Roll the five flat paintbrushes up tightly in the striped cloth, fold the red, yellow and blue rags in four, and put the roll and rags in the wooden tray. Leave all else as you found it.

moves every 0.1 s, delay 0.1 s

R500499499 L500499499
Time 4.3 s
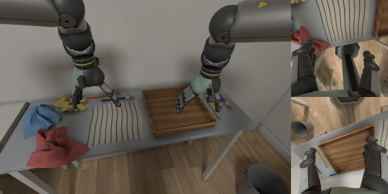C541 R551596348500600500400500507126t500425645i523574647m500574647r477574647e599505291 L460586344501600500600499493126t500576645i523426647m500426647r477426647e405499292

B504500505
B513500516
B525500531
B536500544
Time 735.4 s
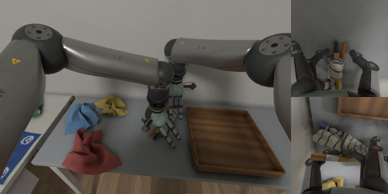C541 R533625380500600500510500401000t500492629i523586642m500509631r477582643e565531313 L513632345500600500417500556052t500536645i523399631m500466647r477398629e449531322

hold
hold
hold
hold
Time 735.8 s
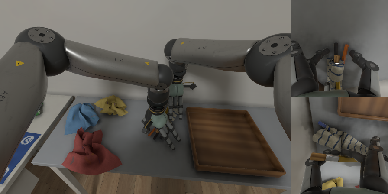C541 R533625380500600500510500401000t500492629i523586642m500509631r477582643e565531313 L513634345500600500417500556052t500536645i523399631m500466646r477398629e449532322

hold
hold
Lt500498500i500498498m500502500
Lt500495500m500505500
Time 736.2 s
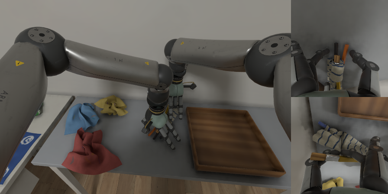C541 R533625380500600500510500401000t500492629i523586642m500509631r477582643e565531313 L513634345500600500417500556052t500536645i523399631m500466646r477398629e449532322

hold
Lt500495500i500498498m500505500
Lt500495500m500505500
Lt500495500m500505500
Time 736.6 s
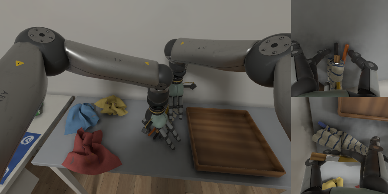C541 R533625380500600500510500401000t500492629i523586642m500509631r477582643e565531313 L513634345500600500417500556044t500532645i523400631m500470646r477398629e449532322

Lt500495500m500505500
Lt500495500m500505500
Lt500495500m500505500
Lt500501500m500505500
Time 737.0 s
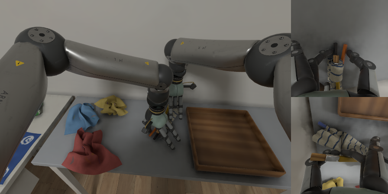C541 R533625380500600500510500401000t500492629i523586642m500509631r477582643e565531313 L513634345500600500417500556033t500527645i523400631m500476646r477398629e449532322

Lm500505500
Lm500505500
Lm500505500
Lm500505500
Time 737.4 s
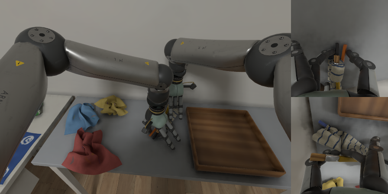C541 R533625380500600500510500401000t500492629i523586642m500509631r477582643e565531313 L513634345500600500417500556028t500527645i523400631m500481646r477398629e449532322

Lm500505500
Lm500505500
Lt500499500m500501500
Lt500495499i500498498m500504498r500501501
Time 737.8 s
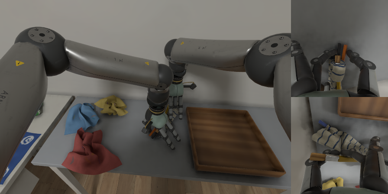C541 R533625380500600500510500401000t500492629i523586642m500509631r477582643e565531313 L513634345500600500417500556023t500528645i523400631m500487646r477398629e449532322

Lt500492498i500501501m500509496r500506505
Lt500490497i500505504m500512495
Lt500492498i500507505r500506505
Li500507505m500508497r500506505
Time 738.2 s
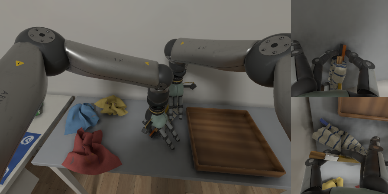C541 R533625380500600500510500401000t500492629i523586642m500509631r477582643e565531313 L513634345500600500417500556014t500524644i523402633m500492644r477402633e449532322

Li500507505r500507505
Li500507504r500507505
Li500507504m500509497r500506504
Li500505503r500506504
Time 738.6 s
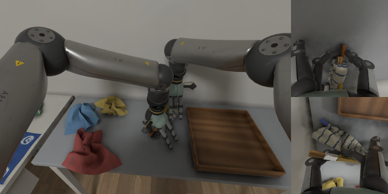C541 R533625380500600500510500401000t500492629i523586642m500509631r477582643e565531313 L513634345500600500417500556013t500522644i523411640m500492645r477409639e449532322

Lt500494499i500506503
Lm500510496
Lt500493499r500501500
Lt500493498i500504501
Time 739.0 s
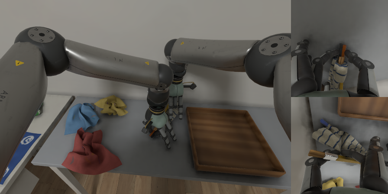C541 R533625380500600500510500401000t500492629i523586642m500509631r477582643e565531313 L513634345500600500417500556013t500522644i523418644m500492645r477415642e449531322

L499501499i500503501r500501500
Li500502501r500503501
Lr500504502
Lr500504502
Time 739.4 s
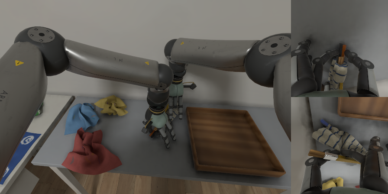C541 R533625380500600500510500401000t500492629i523586642m500509631r477582643e565532313 L513634345500600500417500556012t500522644i523422645m500492645r477417643e449531322

Lr500504502
hold
hold
hold
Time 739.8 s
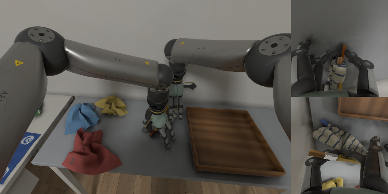C541 R533625380500600500510500401000t500492629i523586642m500509631r477582643e565532313 L513634345500600500417500556012t500522644i523422645m500492645r477421645e449531322

Lr500501500
hold
hold
hold
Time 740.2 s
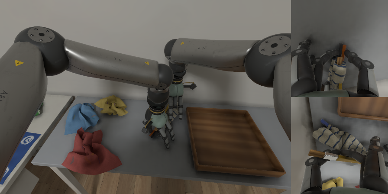C541 R533625380500600500510500401000t500492629i523586642m500509631r477582643e565532313 L513633345500600500417500556012t500522644i523422645m500492645r477423645e449531322

hold
hold
hold
hold
hold
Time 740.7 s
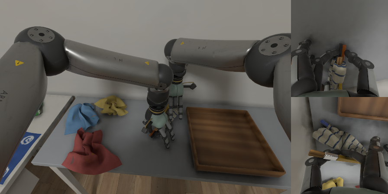C541 R533625380500600500510500401000t500492629i523586642m500509631r477582643e565532313 L513634345500600500417500557012t500522644i523422645m500492645r477423645e449531322

hold
hold
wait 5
Lm500511496
hold
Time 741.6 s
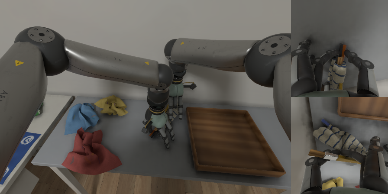C541 R533625380500600500510500401000t500492629i523586642m500509631r477582643e565532313 L513634345500600500417500556011t500522644i523422645m500492645r477423645e449531322

hold
Lm500511495
hold
hold
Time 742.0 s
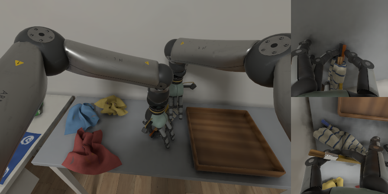C541 R533625380500600500510500401000t500492629i523586642m500509631r477582643e565532313 L513633345500600500417500556012t500522644i523422645m500492645r477423645e449531322

hold
hold
hold
hold
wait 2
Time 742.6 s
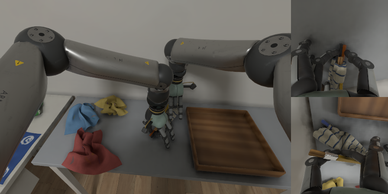C541 R533625380500600500510500401000t500492629i523586642m500509631r477582643e565532313 L513633345500600500417500556011t500522644i523422645m500492645r477423645e449531322

hold
hold
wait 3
Lt500494499
hold
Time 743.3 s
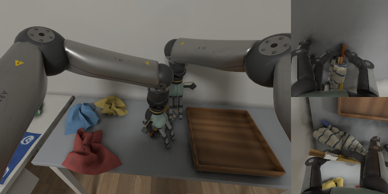C541 R533625380500600500510500401000t500492629i523586642m500509631r477582643e565532313 L513633345500600500417500556011t500522644i523422645m500492645r477423645e449531322

hold
Lt500493498
hold
hold
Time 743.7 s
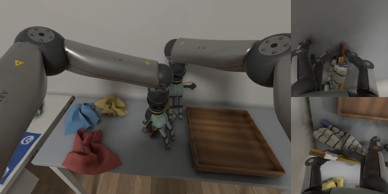C541 R533625380500600500510500401000t500492629i523586642m500509631r477582643e565532313 L513633345500600500417500556011t500522644i523422645m500493645r477423645e449531322

hold
hold
hold
hold
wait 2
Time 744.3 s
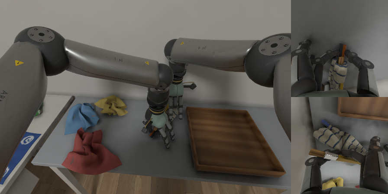C541 R533625380500600500510500401000t500492629i523586642m500509631r477582643e565532313 L513633345500600500417500556011t500522644i523422645m500493645r477423645e449531322

hold
hold
hold
hold
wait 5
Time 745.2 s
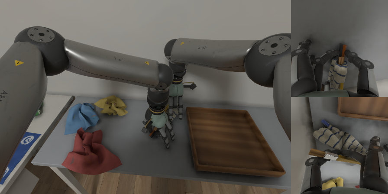C541 R533625380500600500510500401000t500492629i523586642m500509631r477582643e565532313 L513633345500600500417500556011t500522644i523422645m500493645r477423645e449531322

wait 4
L498501500500502500500
L495501502500504500500
L490500505500507500500
L487500508500510500500
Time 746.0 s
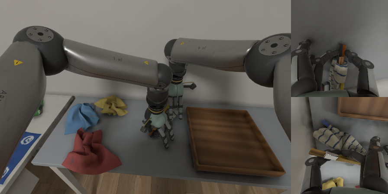C541 R533625380500600500510500401000t500492629i523586642m500509631r477582643e565532313 L512633346500600500420500560011t500522644i523422645m500493645r477423645e449531322

L485500511500513500500t500493498
L483500513500514500500t500498500i500497499m500504499r500497499
L483501515500515500500i500494497r500494497
L484501516500516500500i500493496r500492496
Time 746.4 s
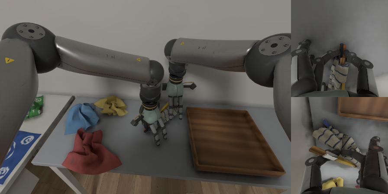C541 R533625380500600500510500401000t500492629i523586642m500509631r477582643e565532313 L506633351500600500433500574006t500519644i523421645m500495644r477421645e445530322

L484501517500515500500t500498499i500494496r500493496
L485501517500515500500i500495497r500495497
L487501518500516500500
L489501519500516500500
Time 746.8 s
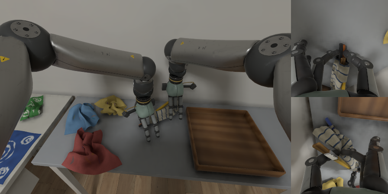C541 R533625380500600500510500401000t500492629i523586642m500509631r477582643e565532313 L500633358501600500452500588006t500518643i523414640m500494645r477413640e442528321

L490500519500515500500
L490500520500515500500
L492500520500516500500e507507502
L493500521501516500500i500499500r500499500e508507502
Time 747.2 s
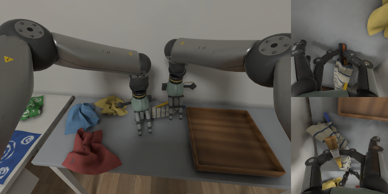C541 R533625380500600500510500401000t500492629i523586642m500509631r477582643e565531313 L496633367501600500473501596006t500518643i523413640m500494645r477413640e443528321

L495500521501516500500e510510503
L496500521501515500500e512513504
L497500519500514500500e512515504
L498500516500512501500e513514503
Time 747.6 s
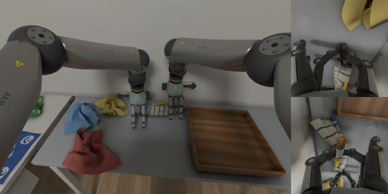C541 R533625380500600500510500401000t500492629i523586642m500509631r477582643e565531313 L493633376501600500496500600006t500518643i523411640m500494645r477411640e446531322

L500501511500508500500
L500500506501505500500
hold
hold
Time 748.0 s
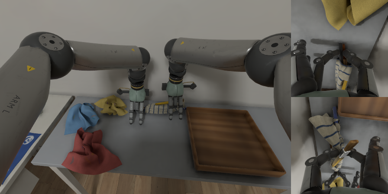C541 R533625380500600500510500401000t500492629i523586642m500509631r477582643e565531313 L493633380500600500508500600005t500518643i523412640m500495644r477412640e450534323

L500500499500500500500
hold
hold
hold
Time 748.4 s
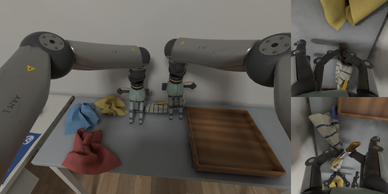C541 R534625380500600500510500401000t500492629i523586642m500509631r477582643e565531313 L493633380501600500508500600005t500518643i523412640m500495644r477412640e450534323

hold
hold
R501499498
R503498498
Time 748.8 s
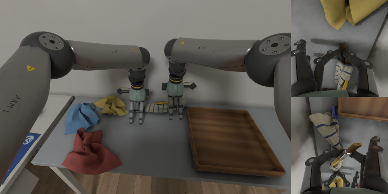C541 R534625380500600500510500401000t500492629i523586642m500509631r477582643e565531313 L493633380500600500508500600004t500518643i523412640m500496644r477412640e450534323

R506495498
R508494498
R510493498
R511493497
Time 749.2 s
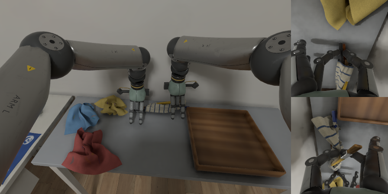C541 R536623380500600500510500401000t500492629i523586642m500509631r477582643e567530313 L493633380501600500508500600004t500518643i523412640m500495644r477412640e450534323

R512492497
R512492497
R513492497
R512492496t500504498
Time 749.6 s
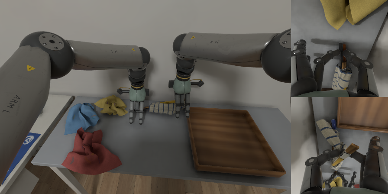C541 R541620380500600500510500401000t500492629i523586642m500509631r477582643e571528312 L493633380501600500508500600004t500518643i523412640m500495644r477412640e450534323

R512492497
R512492497
R511493497 Lt500499501
R508495497
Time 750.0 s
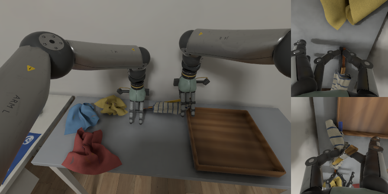C541 R546617379500600500510500401000t500492629i523586642m500509631r477582643e575526310 L493633380501600500508500600003t500517643i523412640m500496644r477412640e450534323

Lm500503499
Lt500499500
L500499499500500500500
Lt500499500
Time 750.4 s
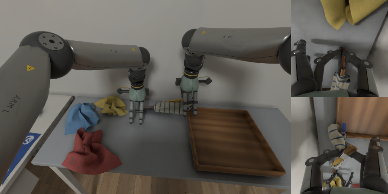C541 R548617379500600500510500401000t500492629i523586642m500509631r477582643e577525310 L493632381501600501508499600003t500517643i523412640m500496644r477412640e450534323

Lt500498500
Lt500497500i500501500m500505499r500502501
Lt500496499i500502501m500506498r500503502
Lt500495498i500504502m500507497r500504502
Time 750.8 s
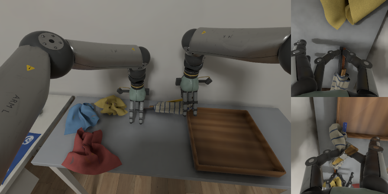C541 R548617378500600500510500401000t500492629i523586642m500509631r477582643e577525310 L493632380501600500508499600002t500517644i523413640m500497644r477412640e450534323

Li500506503r500505503
Li500506503r500505502
Li500506503m500507497r500505502
Lr500504502
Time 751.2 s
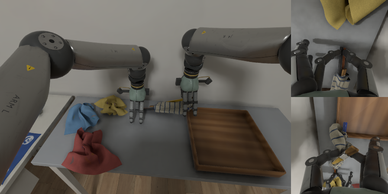C541 R548617378500600500510500401000t500492629i523586642m500509631r477582643e577525310 L493632380501600500508499600002t500517644i523418643m500498644r477418643e450534323

Lr500503501
hold
hold
hold
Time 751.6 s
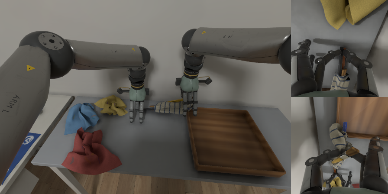C541 R548617378500600500510500401000t500492629i523586642m500509631r477582643e577525310 L493632380501600500508500600002t500518644i523421645m500498644r477422645e450534323

hold
hold
hold
hold
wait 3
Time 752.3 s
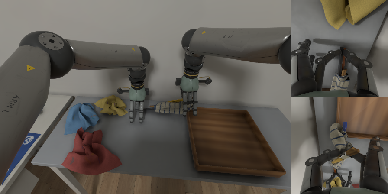C541 R548617378500600500510500401000t500492629i523586642m500509631r477582643e577525310 L493632380501600500508500600002t500518644i523421645m500498644r477422645e450534323

hold
hold
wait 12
R501499498
R503498498
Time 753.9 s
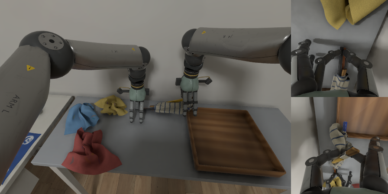C541 R548617378500600500510500401000t500492629i523586642m500509631r477582643e577525310 L493632380501600500508500600002t500518644i523421645m500498644r477422645e450534323

R506497498
R509496498
R511495497
R512495497
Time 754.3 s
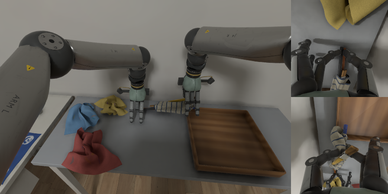C541 R551616378500600500510500401000t500492629i523586642m500509631r477582643e578524309 L493632380501600500508499600002t500518644i523421645m500498644r477422645e450534323

R512495497
R513495497
R513495497
R513495497
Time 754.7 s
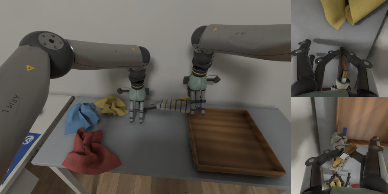C541 R556614378500600500510500401000t500492629i523586642m500509631r477582643e582523308 L493632380501600500508499600001t500518644i523421645m500498644r477422645e450534323

R513495497
R512495497
R511495498 L499500499
R512495498
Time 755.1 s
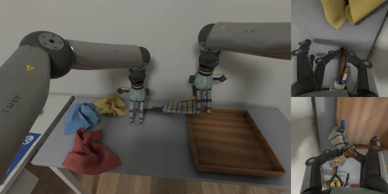C541 R562612377500600500510500401000t500492629i523586642m500509631r477582643e585521306 L493632380500600500508500600001t500517644i523421645m500499644r477422645e449534323

R512495497 Lt500494498i500501500m500507497
R511495497
R510495498
R509496498
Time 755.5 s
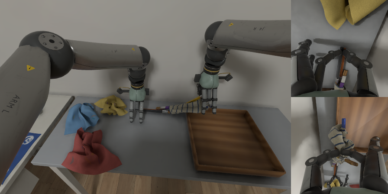C541 R567610377500600500510500401000t500492629i523586642m500509631r477582643e588520305 L493632381500600500508499600001t500517644i523422645m500499644r477422645e450534323

R507497498
R504498498
hold
hold
